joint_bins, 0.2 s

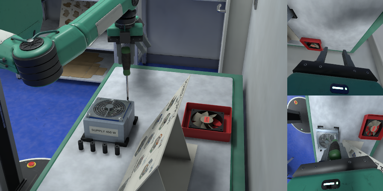R joints 91 29 -80 102 -87 100 -31, 556 -80 268, 0 0 -100, 97 25 0, 29. L joints 93 51 -98 128 53 -75 79, 563 184 202, 57 -5 -82, 8 100 0, 50. Torso joints 680. Base. Camera 859 -1146 795, -19 84 -52, 98 22 0

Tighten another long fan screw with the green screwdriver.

126 128 130 128 127 129 45 0 128 128 128 128 128 128 128 117 128 128 128 128
